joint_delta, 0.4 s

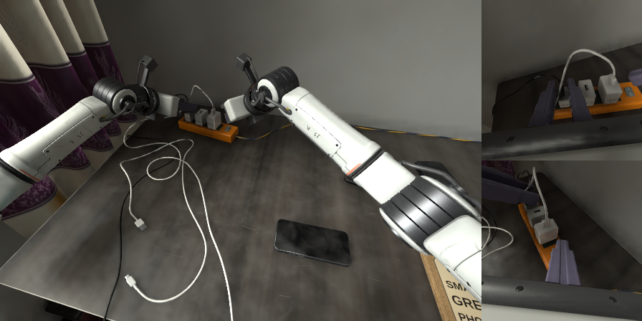R joints 66 0 -53 60 -138 59 10, 706 86 69, 59 44 -67, 60 -80 0, 0. L joints 58 38 -50 78 -129 44 12, 748 220 78, 80 -29 -53, -34 -94 0, 22. Torso joints 212. Base. Head 5 44. Camera 152 7 435, 72 6 -69, 9 -100 0

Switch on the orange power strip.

R481489490465493457487500 L481573523615508542541500 B500500500 E500499
